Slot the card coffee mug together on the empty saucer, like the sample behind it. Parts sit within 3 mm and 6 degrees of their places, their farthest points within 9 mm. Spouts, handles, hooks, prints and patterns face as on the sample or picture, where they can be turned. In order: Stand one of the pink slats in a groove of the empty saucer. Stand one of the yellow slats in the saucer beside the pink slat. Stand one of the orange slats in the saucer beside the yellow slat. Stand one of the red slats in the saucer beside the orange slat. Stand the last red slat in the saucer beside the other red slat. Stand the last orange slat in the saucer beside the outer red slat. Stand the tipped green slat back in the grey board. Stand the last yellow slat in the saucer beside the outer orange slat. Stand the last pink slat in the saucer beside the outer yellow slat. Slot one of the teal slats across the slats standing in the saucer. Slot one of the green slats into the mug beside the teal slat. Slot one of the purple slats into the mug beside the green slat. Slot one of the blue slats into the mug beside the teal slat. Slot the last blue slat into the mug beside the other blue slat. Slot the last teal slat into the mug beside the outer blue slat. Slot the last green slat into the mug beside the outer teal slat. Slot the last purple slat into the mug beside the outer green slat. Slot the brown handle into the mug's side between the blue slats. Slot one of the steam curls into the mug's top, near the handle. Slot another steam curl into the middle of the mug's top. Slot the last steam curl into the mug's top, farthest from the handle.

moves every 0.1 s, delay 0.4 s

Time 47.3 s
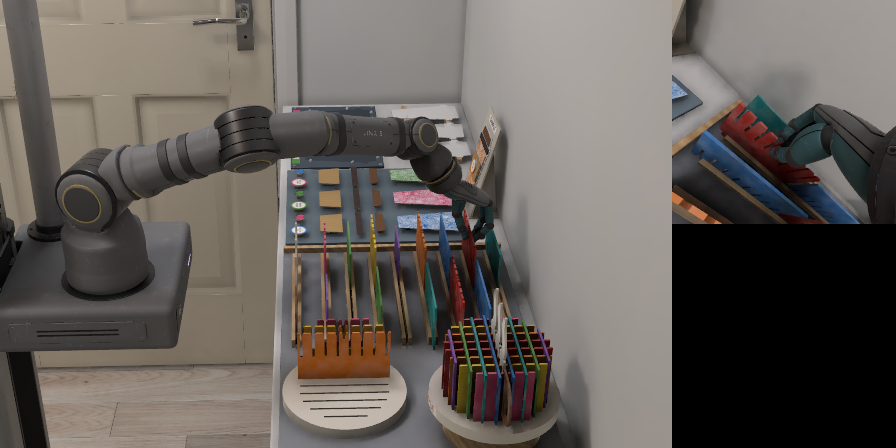C528 R556723657499600500600501503000t513532604i518545605m504545604e465658613

Rt500513496i500493497m500495497
Rt501514495
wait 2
R500490500
R500478500
R500462499
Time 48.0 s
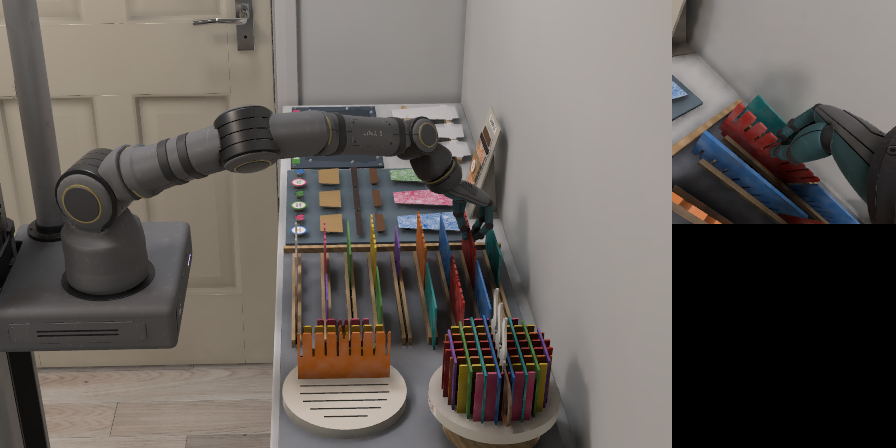C528 R556723657499600500600501503000t513533605i519544605m503544604e465658613

R499450499
R499439498
R497434497500502500500e490482502
R490441488500508500500e486478497
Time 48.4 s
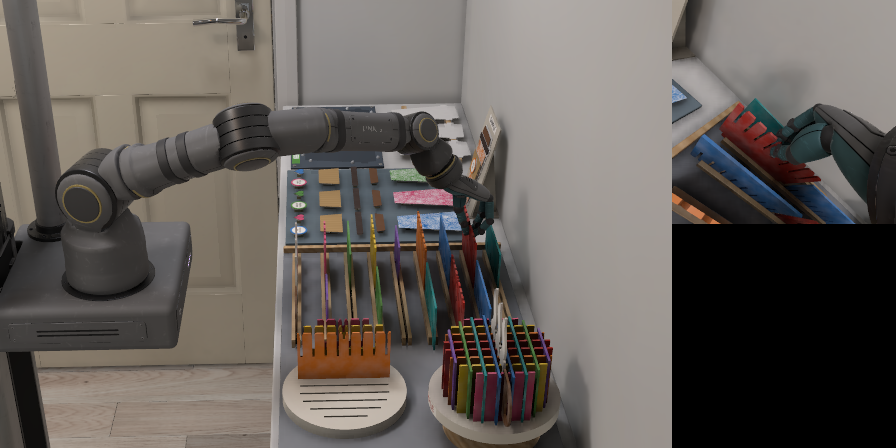C528 R556718657500600500600500503000t513533605i519544605m503544604e464656613

R481453478500515500500
R474471469500520500500
R471484464500524500500
R469494462500525500500
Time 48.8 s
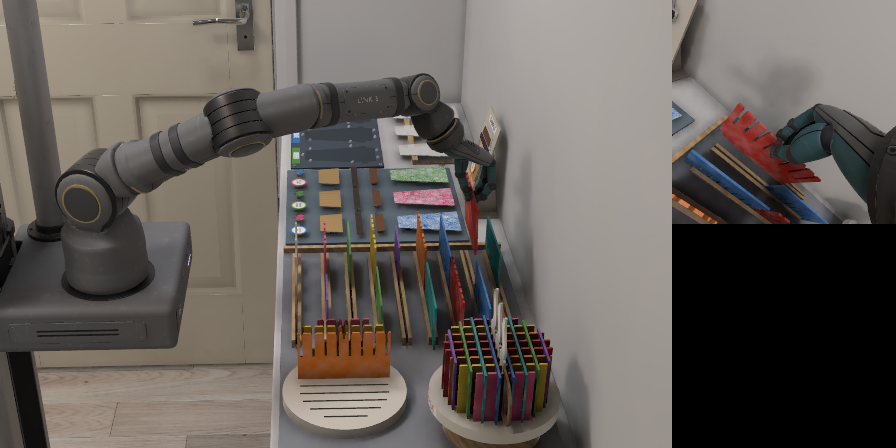C528 R554697655500600500600500498000t513533605i519544605m503544604e461650613

R469498462500526500500
R468500461500526500500
R468500461500526501500
R468500460500526501500e475481496
